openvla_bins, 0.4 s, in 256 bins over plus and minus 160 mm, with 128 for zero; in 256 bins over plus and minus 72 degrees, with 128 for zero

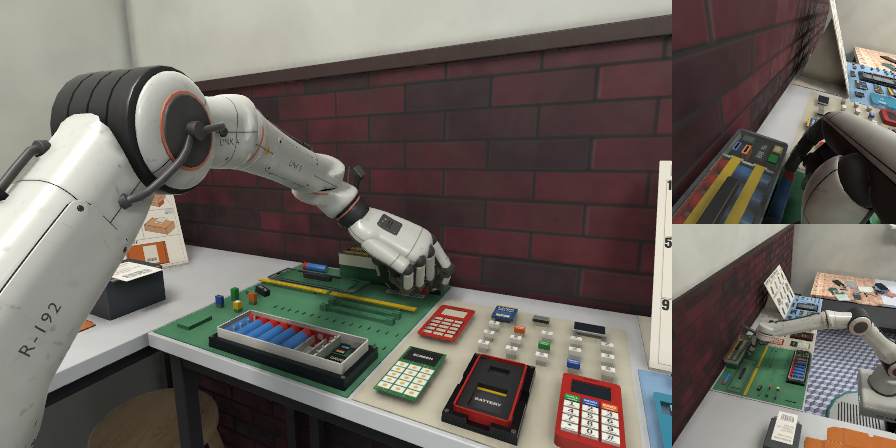R 155 123 829, 25 80 54, 86 8 -51, 39, tips 21 23 173, 23 103 162, 9 62 94, -14 58 83, -30 58 75. Base. Camera 309, -3 -98 -20

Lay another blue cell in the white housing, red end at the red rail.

111 115 123 128 128 128 44 128 128 128 127 128 129 128 130 126 127 129 126 128 129 126 128 128 128
